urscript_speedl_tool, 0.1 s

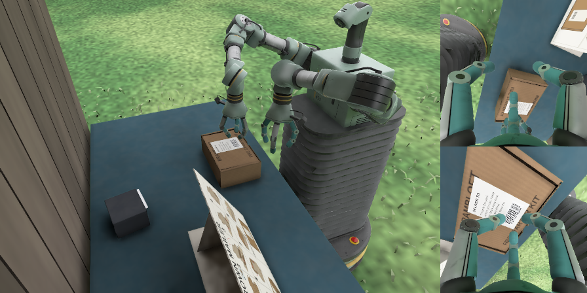R 35 723 1032, 0 100 0, 96 0 30, 34, tips 0 -25 146, 21 12 147, -22 12 147. L 169 659 872, -8 98 -18, -35 -20 -91, 74, tips 0 46 147, 39 -23 147, -39 -22 147. Base. Camera 853, -2 61 79, 100 3 0

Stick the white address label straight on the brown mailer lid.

speedl(in_tool([0.158, 0.033, -0.055, 0.01, 0.01, 0.87]), a=5) # right
rq_move(181) # right
set_thumb([0.000, 0.000, 0.000]) # right
set_index([0.000, 0.000, 0.000]) # right
set_middle([0.000, 0.000, 0.000]) # right
speedl(in_tool([0.027, 0.037, 0.004, 0.16, 0.06, -0.24]), a=5) # left
rq_move(114) # left
set_thumb([0.000, 0.010, 0.000]) # left
set_index([0.010, -0.008, 0.000]) # left
set_middle([-0.010, -0.007, 0.000]) # left
set_base([0.000, 0.000, 0.00])
